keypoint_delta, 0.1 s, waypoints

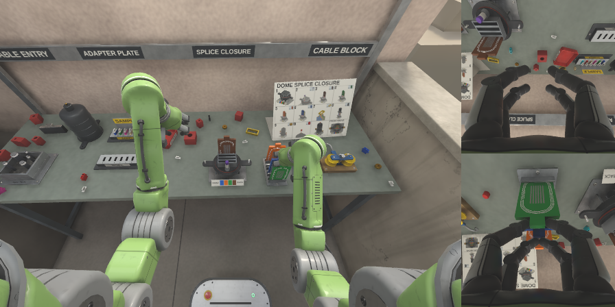R 217 647 469, -1 86 50, -100 0 -3, 24, tips 18 -20 146, 18 19 147, -18 8 147, -18 -6 147. L -189 469 475, 0 87 50, -100 0 0, 29, tips 18 23 147, 18 -22 146, -18 -22 146, -18 22 146. Base. Head 0 52. Camera 1601, 0 79 61, 100 0 0

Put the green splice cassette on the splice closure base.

R499493500483499499522500501t500513496i500481493m500483491r500520490 L500500500t500500500i500499501m500500500r500500500 B500500500 E504500
